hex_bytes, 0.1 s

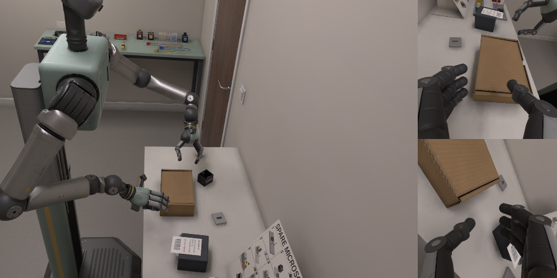R -73 1045 963, 78 60 18, 63 -72 -30, 39, tips 0 -29 145, 23 28 147, 0 28 147, -23 28 147. L 25 1015 1258, 3 54 -84, -99 -8 -9, 65, tips 0 42 145, 23 -40 146, 0 -41 146, -23 -41 147. Base. Camera 1158, 7 58 81, 99 -12 0

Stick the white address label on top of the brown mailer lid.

70583A7FF7707BB770B098008008008008008008008008008008008007F58177E77FB7E685D7A2800800800800800800800800800800800800800800800
